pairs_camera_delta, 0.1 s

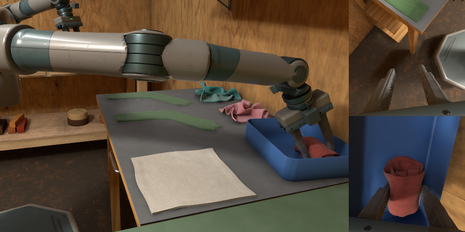R 395 98 816, 47 79 40, 86 -51 -3, 60. L -455 -305 1425, 28 94 20, -42 31 -86, 48. Base. Camera 1203, 3 -94 -35

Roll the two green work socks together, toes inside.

R: position x=-7 y=-2 z=-3 rotation rx=-0.3 ry=-0.3 rz=+0.8 grip=+5 | L: position x=+0 y=+0 z=+0 rotation rx=+0.0 ry=+0.0 rz=+0.0 | base forward=+0 left=+0 turn_left=+0.0
